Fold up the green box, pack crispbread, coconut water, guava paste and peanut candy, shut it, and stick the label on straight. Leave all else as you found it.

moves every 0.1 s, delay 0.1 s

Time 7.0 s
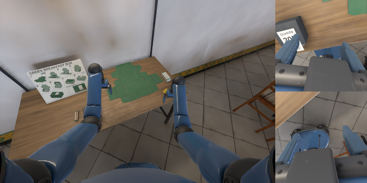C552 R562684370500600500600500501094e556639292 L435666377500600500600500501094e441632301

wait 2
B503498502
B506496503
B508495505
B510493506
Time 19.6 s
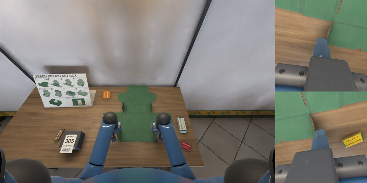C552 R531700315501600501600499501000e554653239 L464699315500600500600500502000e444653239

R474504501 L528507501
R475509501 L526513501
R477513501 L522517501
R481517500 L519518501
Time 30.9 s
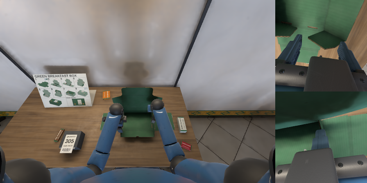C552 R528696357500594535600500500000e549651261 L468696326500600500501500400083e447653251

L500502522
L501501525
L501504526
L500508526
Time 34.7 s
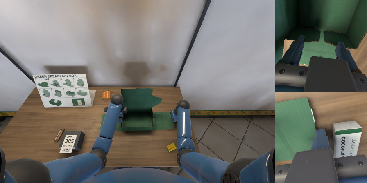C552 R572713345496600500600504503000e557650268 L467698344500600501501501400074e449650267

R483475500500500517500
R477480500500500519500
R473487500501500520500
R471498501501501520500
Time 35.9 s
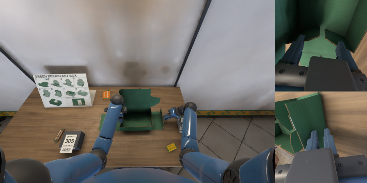C552 R551706346442581505581558502030e560649268 L467698344500600501501501400074e450650267

hold
hold
R499501501500500500530
R501502501
R504504501
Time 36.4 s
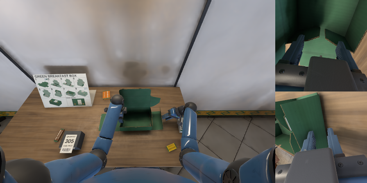C552 R551706346441581505581559502040e560649268 L467698344500600501501501400074e450650267

R507507501
R509508501
R510509501
R508508501500500501500
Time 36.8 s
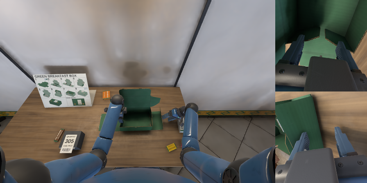C552 R555709346441581505581559502060e562649269 L467698344500600501501501400074e450650267

R497503502500501508500
R483497503501502514500
R478494504503502517500
R478494504503503517500
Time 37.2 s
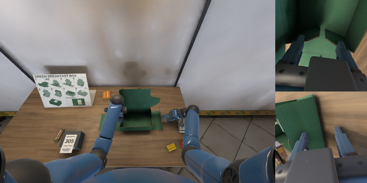C552 R550709346427568508569573502060e563648271 L467698344500600501501501400074e450650267

R480494504502503514500
R482494503501503509500
R485491502502503499500
R486487502503503489500
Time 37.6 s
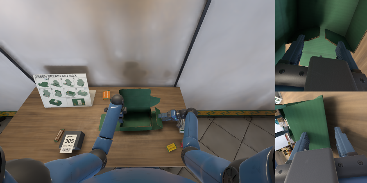C552 R542705347420559513560580502060e561649268 L467698344500600501501501400074e449650266

R484486501503503484500
R484487500503503483500
R489493500502502490500
R496499501500501497500
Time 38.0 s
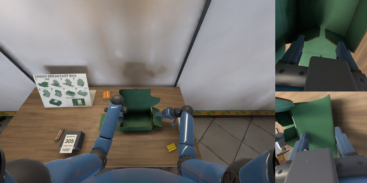C552 R537700347435574519575566503060e556652259 L467698344500600501501501400074e450650267

hold
hold
R499501501
R498501502
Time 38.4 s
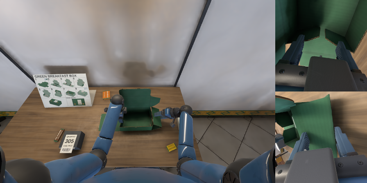C552 R537700347435574519575566502060e556652259 L467698344500600501501501400074e450650267

R491500504 L496510498
R485499506500499499500 L494510498499499500500
R482496505502500494500 L492510498499497500500
R481493502503502489500 L491510498
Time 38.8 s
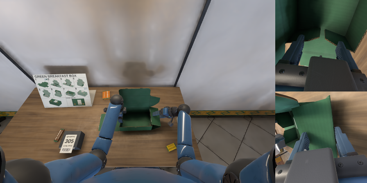C552 R532699348438576520578563503060e554652258 L466698344500600501502501400074e449650266

R481492501504503486500
R481494501504502485500 L496510498498499500500
R480496501503501485500
R481499501503501485500 L498510498
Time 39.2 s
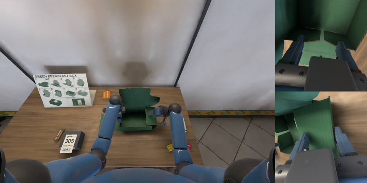C552 R524695348458587526590543504060e552652254 L465698344501600501504501400074e449650266

R484502501503501484500
R487505501502501484500
R492513501501501485500
R496521502501500485500
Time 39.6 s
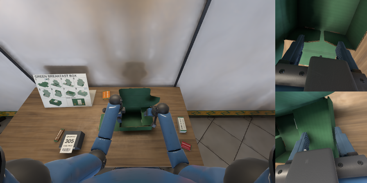C552 R519698348480593530598520503060e550652254 L465698344501600501504501400074e449650266

R498525502500499484500
R499526501500500485500
R500526501500500491500
R501524501500500497484
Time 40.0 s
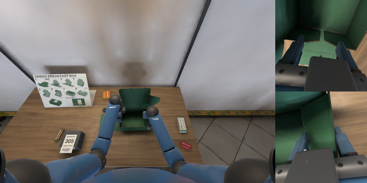C552 R518709348499595531600500504060e548652256 L465698344501600501504501400074e449650266

R505516501500500498500
R509507501500500496468
R511503501500500494500
R512502501500500494490
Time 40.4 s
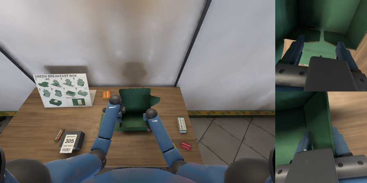C552 R522713348504595531600495504038e548652256 L465698344501600501504501400074e449650266

R510503501500500494490
R508503502500500494490
R505501501500500496477
hold
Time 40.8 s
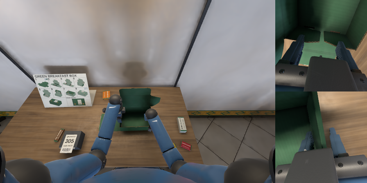C552 R525714348509595531599489504038e548652256 L465698344501600501504501400074e449650266

hold
R502501502500500499474
hold
hold
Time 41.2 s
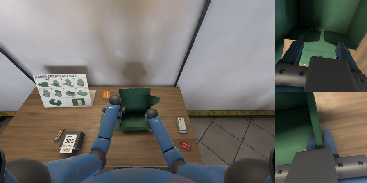C552 R525713348507595531600492504015e548652256 L464698344500600501504501400074e449650266

hold
hold
hold
hold
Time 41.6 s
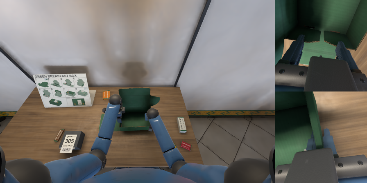C552 R525713348506595531600493504015e548652256 L464698344500600501504501400074e449650266

R501503501500500494509
hold
R501506501
R501508501
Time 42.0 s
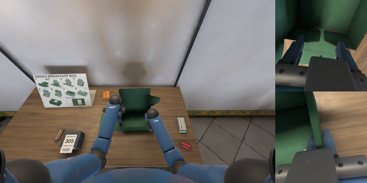C552 R525714348508595531600491504017e548652256 L465698344500600501504501400074e449650266

R500508501500500497509
R500510501
R500510501
hold
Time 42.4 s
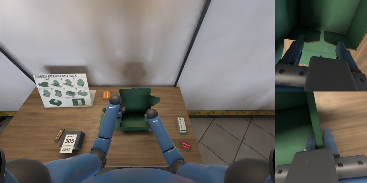C552 R525714349508595531599490504018e548652257 L465698345501600501504501400074e449650267

hold
hold
R500511501
R500513501
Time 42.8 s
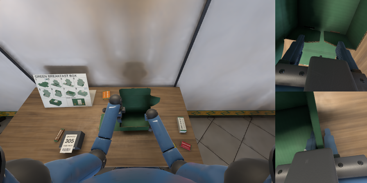C552 R525715349508595531599490504018e548652257 L465698345501600501504501400074e449650267

R500514501500500498509
R500515501
R499516501
R499516501
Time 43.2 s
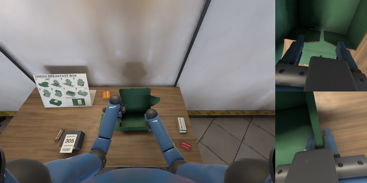C552 R525715349509595531599489503020e548652257 L465698345501600501504501400074e449650267

R499515501501499498509
R500514502501499498500
R499514502
hold
